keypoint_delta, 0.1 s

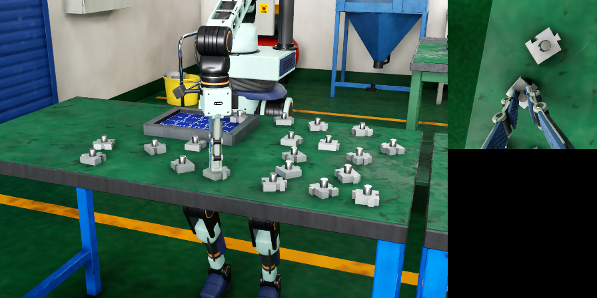R -21 442 1173, 0 100 -1, -15 1 99, 17. Base. Camera 480, 0 33 94, 100 0 0

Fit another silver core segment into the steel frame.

R500482502498500516501500482 B500500500
